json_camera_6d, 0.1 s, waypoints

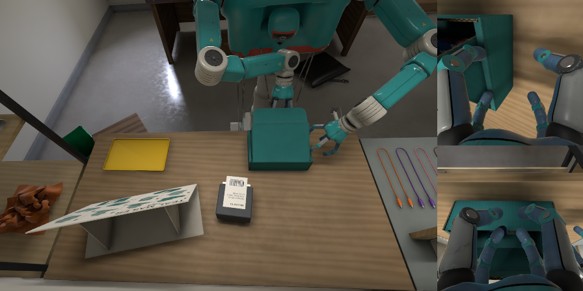R 254 -131 893, 4 84 54, 67 38 -64, 30, tips 0 -22 123, 22 0 123, 0 21 124, -21 0 123. L 382 -7 834, -38 47 80, 69 -43 58, 80, tips 0 46 123, 47 0 123, 0 -47 123, -47 0 123. Base. Camera 810, -7 -52 -85
{"right": {"position": [0.254, -0.131, 0.893], "rotation": [0.745, -0.388, 0.542, 0.666, 0.384, -0.640], "gripper": 0.030, "thumb": [0.000, -0.022, 0.123], "index": [0.022, 0.000, 0.123], "middle": [0.000, 0.021, 0.124], "ring": [-0.021, 0.000, 0.123]}, "left": {"position": [0.382, -0.007, 0.834], "rotation": [-0.616, -0.771, 0.159, 0.691, -0.433, 0.579], "gripper": 0.080, "thumb": [0.000, 0.046, 0.123], "index": [0.047, 0.000, 0.123], "middle": [0.000, -0.047, 0.123], "ring": [-0.047, 0.000, 0.123]}, "base": [0.000, 0.000, 0.000]}

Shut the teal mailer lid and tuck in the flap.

{"right": {"position": [0.254, -0.098, 0.883], "rotation": [0.755, -0.411, 0.510, 0.654, 0.421, -0.629], "gripper": 0.030, "thumb": [0.000, -0.022, 0.123], "index": [0.023, 0.000, 0.123], "middle": [0.000, 0.022, 0.123], "ring": [-0.021, 0.000, 0.123]}, "left": {"position": [0.383, -0.004, 0.842], "rotation": [-0.622, -0.764, 0.170, 0.696, -0.441, 0.566], "gripper": 0.081, "thumb": [0.000, 0.047, 0.123], "index": [0.041, 0.000, 0.124], "middle": [0.000, -0.047, 0.123], "ring": [-0.047, 0.000, 0.123]}, "base": [0.000, 0.000, 0.001]}
